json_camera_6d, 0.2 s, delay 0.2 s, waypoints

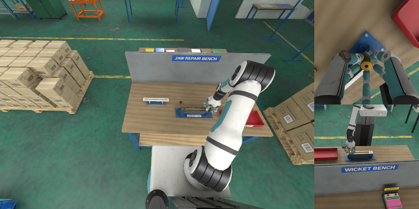R 461 32 1001, 0 56 83, -24 80 -55, 35, tips 0 -25 147, 24 -8 147, 15 21 147, -15 20 147, -24 -8 146. Base. Camera 944, 0 -56 -83
{"arm": {"position": [0.461, 0.032, 1.001], "rotation": [0.970, 0.202, -0.135, -0.243, 0.802, -0.546], "gripper": 0.035, "thumb": [0.000, -0.025, 0.147], "index": [0.024, -0.008, 0.147], "middle": [0.015, 0.021, 0.147], "ring": [-0.015, 0.020, 0.147], "little": [-0.024, -0.008, 0.146]}, "base": [0.000, 0.000, 0.000]}

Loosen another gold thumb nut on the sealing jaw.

{"arm": {"position": [0.462, 0.032, 1.000], "rotation": [0.987, 0.136, -0.091, -0.163, 0.815, -0.556], "gripper": 0.011, "thumb": [0.000, -0.018, 0.146], "index": [0.016, -0.005, 0.145], "middle": [0.010, 0.015, 0.145], "ring": [-0.010, 0.013, 0.145], "little": [-0.016, -0.005, 0.145]}, "base": [0.000, 0.000, 0.000]}
